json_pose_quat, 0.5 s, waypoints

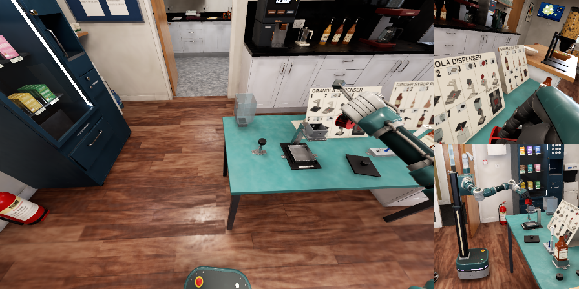R 660 -484 292, 50 -12 -86, 36 -87 33, 0, tips 15 42 124, 17 54 125, 6 45 63, -10 42 56, -22 42 51. Base. Camera 133 0 644, 69 5 -72, 7 -100 0
{"arm": {"position": [0.660, -0.484, 0.292], "rotation": [0.119, 0.938, 0.224, 0.238], "gripper": 0.000, "thumb": [0.015, 0.042, 0.124], "index": [0.017, 0.054, 0.125], "middle": [0.006, 0.045, 0.063], "ring": [-0.010, 0.042, 0.056], "little": [-0.022, 0.042, 0.051]}, "base": [0.000, 0.000, 0.000]}

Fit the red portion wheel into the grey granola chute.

{"arm": {"position": [0.677, -0.442, 0.292], "rotation": [0.056, 0.941, 0.063, 0.328], "thumb": [0.019, 0.059, 0.117], "index": [0.019, 0.038, 0.119], "ring": [-0.009, 0.041, 0.057], "little": [-0.022, 0.042, 0.050]}}
